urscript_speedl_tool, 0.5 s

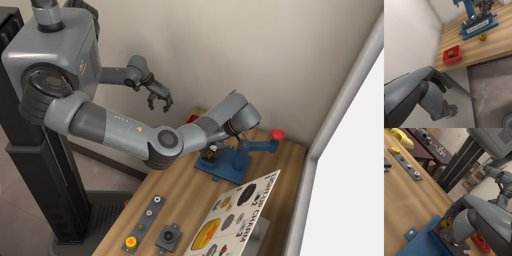R 120 854 717, 0 100 0, -98 0 18, 21, tips 17 27 124, 25 65 124, 6 64 125, -13 40 67. L -90 888 995, -10 99 -1, -99 -10 -7, 40, tips 17 -18 123, 26 -75 124, 6 -75 125, -13 -40 67. Base. Camera 932, 5 71 70, 100 -6 0

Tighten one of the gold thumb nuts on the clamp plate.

speedl(in_tool([0.002, 0.002, 0.000, 0.01, 0.00, 1.86]), a=5) # right
rq_move(248) # right
set_thumb([0.004, 0.035, -0.013]) # right
set_index([-0.001, -0.018, -0.006]) # right
set_middle([0.000, -0.019, -0.009]) # right
set_ring([0.000, 0.000, -0.009]) # right
speedl(in_tool([0.000, 0.000, 0.000, 0.00, 0.00, 0.00]), a=5) # left
rq_move(147) # left
set_thumb([0.000, 0.000, 0.000]) # left
set_index([0.000, 0.000, 0.000]) # left
set_middle([0.000, 0.000, 0.000]) # left
set_ring([0.000, 0.000, 0.000]) # left
set_base([0.000, 0.000, 0.000])
